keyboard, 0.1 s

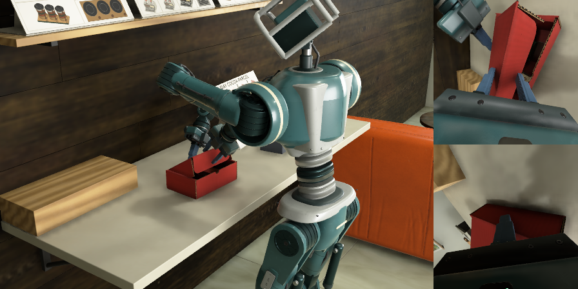R -112 762 1910, -29 77 -57, 51 63 59, 0. L -32 700 1803, -49 75 44, 57 66 -49, 45. Base. Camera 830, 0 34 94, 100 1 0

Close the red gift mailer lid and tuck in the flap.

L> d1 f3 i1 j1 x1
